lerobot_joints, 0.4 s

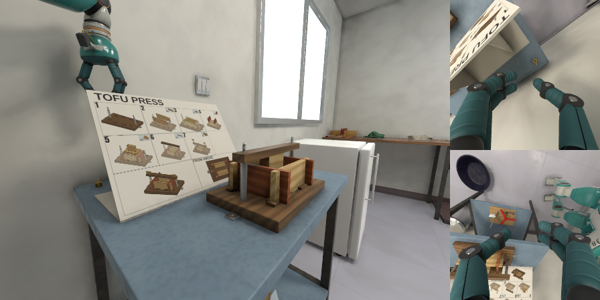R joints 109 86 -69 122 -64 80 62, 405 -188 179, -3 25 -97, -100 1 3, 44, tips 0 -31 145, 12 30 146, -12 30 146. L joints 139 96 -110 64 -72 101 119, 478 566 263, 0 0 -100, -57 82 0, 26, tips 0 22 146, 12 -21 147, -12 -21 147. Torso joints 419. Base. Head 27 9. Camera 184 42 189, 88 45 -15, 45 -89 0
{"right_j1.pos": 108.8, "right_j2.pos": 86.1, "right_j3.pos": -69.3, "right_j4.pos": 122.2, "right_j5.pos": -64.3, "right_j6.pos": 79.9, "right_j7.pos": 62.1, "right_grip.pos": 35, "right_thumb_x.pos": 0.0, "right_thumb_y.pos": -31.4, "right_thumb_z.pos": 145.2, "right_index_x.pos": 11.5, "right_index_y.pos": 29.9, "right_index_z.pos": 146.2, "right_middle_x.pos": -11.5, "right_middle_y.pos": 30.0, "right_middle_z.pos": 146.2, "left_j1.pos": 139.2, "left_j2.pos": 95.6, "left_j3.pos": -110.2, "left_j4.pos": 64.4, "left_j5.pos": -72.0, "left_j6.pos": 101.1, "left_j7.pos": 119.0, "left_grip.pos": 21, "left_thumb_x.pos": 0.0, "left_thumb_y.pos": 22.3, "left_thumb_z.pos": 145.7, "left_index_x.pos": 11.5, "left_index_y.pos": -20.8, "left_index_z.pos": 146.8, "left_middle_x.pos": -11.5, "left_middle_y.pos": -20.7, "left_middle_z.pos": 146.7, "t1.pos": 418.7, "forward.pos": 0.0, "left.pos": 0.0, "turn_left.pos": 0.0, "pan.pos": 26.8, "tilt.pos": 8.6}

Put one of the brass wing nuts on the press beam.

{"right_j1.pos": 108.7, "right_j2.pos": 86.0, "right_j3.pos": -69.4, "right_j4.pos": 122.2, "right_j5.pos": -64.4, "right_j6.pos": 79.7, "right_j7.pos": 62.0, "right_grip.pos": 35, "right_thumb_x.pos": 0.0, "right_thumb_y.pos": -31.5, "right_thumb_z.pos": 145.1, "right_index_x.pos": 11.5, "right_index_y.pos": 29.4, "right_index_z.pos": 146.2, "right_middle_x.pos": -11.5, "right_middle_y.pos": 29.7, "right_middle_z.pos": 146.1, "left_j1.pos": 134.0, "left_j2.pos": 99.6, "left_j3.pos": -116.2, "left_j4.pos": 67.2, "left_j5.pos": -70.0, "left_j6.pos": 90.5, "left_j7.pos": 137.1, "left_grip.pos": 20, "left_thumb_x.pos": 0.0, "left_thumb_y.pos": 22.0, "left_thumb_z.pos": 145.8, "left_index_x.pos": 11.5, "left_index_y.pos": -20.7, "left_index_z.pos": 146.9, "left_middle_x.pos": -11.5, "left_middle_y.pos": -20.6, "left_middle_z.pos": 146.7, "t1.pos": 419.5, "forward.pos": -0.1, "left.pos": 0.2, "turn_left.pos": 0.0, "pan.pos": 26.7, "tilt.pos": 8.6}
